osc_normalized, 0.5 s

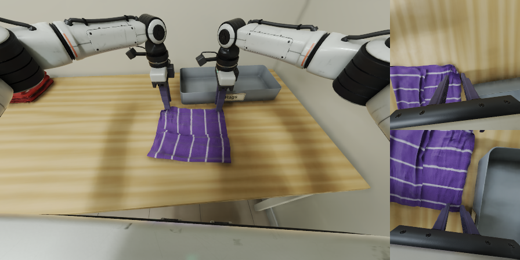R 578 -74 48, 0 0 -100, 100 6 0, 32. L 576 143 55, -1 0 -100, 99 10 -1, 38. Base. Head 3 53. Camera 144 4 436, 60 3 -80, 5 -100 0

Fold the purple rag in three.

[0.016, 0.000, -0.022, 0.000, 0.000, 0.000, 0.50, 0.021, 0.001, -0.023, 0.000, 0.005, -0.059, 0.41, 0.000, 0.000, 0.000, 0.000, 0.000]
